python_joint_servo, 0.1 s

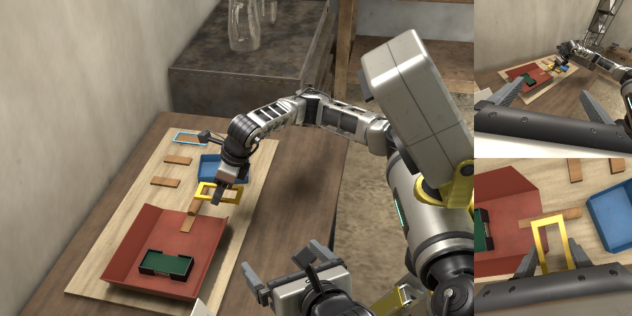R joints 79 50 -65 109 -112 99 65, 491 -230 88, 35 -7 -93, -20 -98 0, 57. L joints 46 51 11 125 -67 84 -4, 349 187 316, 38 -87 -31, -92 -39 -3, 110. Torso joints 334. Base. Camera 367 736 960, 6 -78 -62, -100 -3 -6
right.servo_j([1.375, 0.867, -1.138, 1.908, -1.946, 1.729, 1.129])
right.gripper.move(0.057)
left.servo_j([0.803, 0.896, 0.191, 2.189, -1.175, 1.460, -0.078])
left.gripper.move(0.110)
torso.move(0.334)
base.move(0.000, 0.000, 0.000)

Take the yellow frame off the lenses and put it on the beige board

right.servo_j([1.305, 1.003, -1.127, 1.995, -1.940, 1.663, 1.085])
right.gripper.move(0.047)
